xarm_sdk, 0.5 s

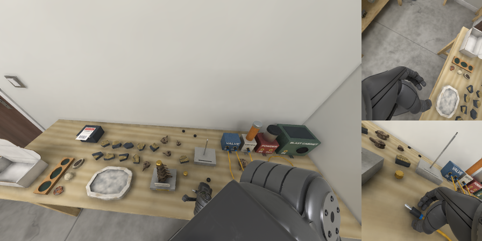R 229 -254 853, 10 6 -99, 48 -88 0, 30, tips 13 18 104, 20 61 105, 5 60 105, -9 33 56, -18 32 50. L 369 362 1233, 53 -62 -57, 11 -62 78, 30, tips 12 -18 104, 20 -60 105, 5 -61 105, -8 -34 55, -18 -33 50. Base. Head -36 43. Camera 117 -47 1576, 59 -43 -68, -59 -80 0
right.set_servo_cartesian([228.9, -254.2, 852.8, -180.0, -6.8, 28.7])
right.set_gripper_position(312)
right.move_thumb(12.7, 18.4, 104.2)
right.move_index(19.6, 60.8, 104.7)
right.move_middle(5.4, 60.3, 104.8)
right.move_ring(-8.5, 33.4, 55.6)
right.move_little(-18.0, 32.5, 49.8)
left.set_servo_cartesian([368.8, 362.5, 1232.8, 126.2, -15.3, 29.6])
left.set_gripper_position(312)
left.move_thumb(12.4, -18.3, 104.0)
left.move_index(20.1, -60.4, 105.1)
left.move_middle(5.0, -60.7, 105.5)
left.move_ring(-8.2, -34.2, 55.1)
left.move_little(-18.2, -33.0, 49.7)
base.move(0.0, 0.0, 0.0)
head.move(-36.4, 43.0)

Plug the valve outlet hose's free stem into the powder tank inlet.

right.set_servo_cartesian([228.7, -253.9, 851.8, -179.8, -6.8, 28.7])
right.set_gripper_position(204)
right.move_thumb(12.7, 24.9, 104.2)
right.move_index(19.6, 55.8, 104.7)
right.move_middle(5.5, 54.4, 104.7)
right.move_ring(-8.6, 33.3, 55.6)
right.move_little(-17.3, 32.7, 49.8)
left.set_servo_cartesian([368.9, 362.5, 1232.7, 126.2, -15.3, 29.6])
left.set_gripper_position(314)
left.move_thumb(12.2, -17.8, 104.1)
left.move_middle(5.1, -60.6, 105.5)
left.move_ring(-8.2, -34.2, 55.3)
left.move_little(-17.9, -33.0, 49.1)
